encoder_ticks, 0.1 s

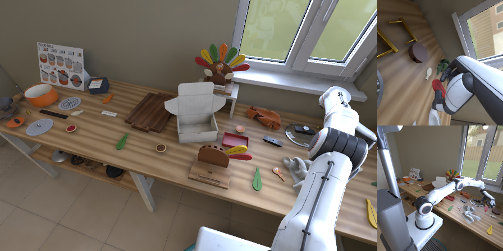R joints 20 66 41 -79 101 40, 668 -406 915, -44 -8 -89, 2 -100 7, 17, tips 24 39 155, 24 92 157, 9 62 91, -14 58 82, -31 59 74. Torso joints 532. Base. Camera 20 177 1600, 66 19 -72, 28 -96 0
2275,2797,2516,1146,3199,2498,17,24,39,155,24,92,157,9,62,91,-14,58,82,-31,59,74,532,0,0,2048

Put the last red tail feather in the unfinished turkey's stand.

2275,2786,2502,1136,3226,2465,2,26,52,149,26,80,151,9,63,89,-14,58,80,-30,59,73,532,0,0,2048
